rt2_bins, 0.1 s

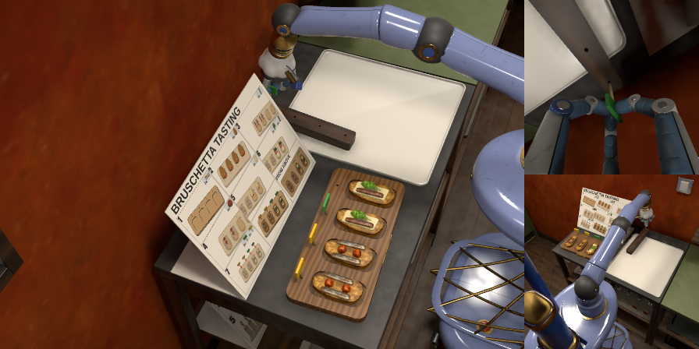R 768 35 111, 25 -2 -97, 87 45 22, 5, tips 0 -10 132, 12 7 133, -8 3 132. Base. Camera 186 1116 1309, 31 -54 -78, -90 -43 -7

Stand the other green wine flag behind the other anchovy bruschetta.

0 125 129 135 128 129 132 255 128 130 127 126 127 126 130 127 126 128 128 128
